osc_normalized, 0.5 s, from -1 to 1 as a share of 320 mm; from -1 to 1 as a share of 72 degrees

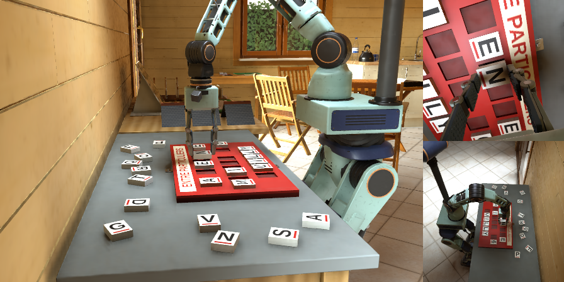R 431 26 50, -1 0 -100, 100 1 -1, 53. Base. Camera 550 1231 359, -12 -97 -23, -99 12 0

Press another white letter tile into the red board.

[0.002, 0.002, -0.050, 0.000, 0.000, -0.009, 0.36, 0.000, 0.000, 0.000]
